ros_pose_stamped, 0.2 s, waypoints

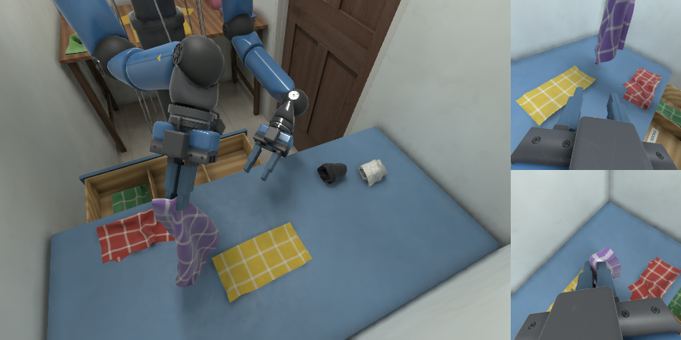R 627 -109 1078, 55 -45 -71, -64 -77 0, 10. L 518 91 921, 53 -76 -38, -82 -58 0, 41. Base. Camera 872 -85 1444, -55 27 -79, 41 91 2
right_pose: {position: {x: 0.6271, y: -0.1087, z: 1.0782}, orientation: {x: 0.869, y: -0.314, z: 0.360, w: 0.128}}
right_gripper: {position: 0.0100}
left_pose: {position: {x: 0.5183, y: 0.0905, z: 0.9207}, orientation: {x: 0.737, y: -0.381, z: 0.495, w: 0.258}}
left_gripper: {position: 0.0409}
base: {forward: 0.0000, left: 0.0000, turn_left: 0.000}

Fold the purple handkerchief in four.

right_pose: {position: {x: 0.6271, y: -0.1083, z: 1.0776}, orientation: {x: 0.872, y: -0.309, z: 0.356, w: 0.128}}
right_gripper: {position: 0.0061}
left_pose: {position: {x: 0.5183, y: 0.0906, z: 0.9208}, orientation: {x: 0.738, y: -0.384, z: 0.492, w: 0.255}}
base: {forward: -0.0001, left: -0.0002, turn_left: 0.000}
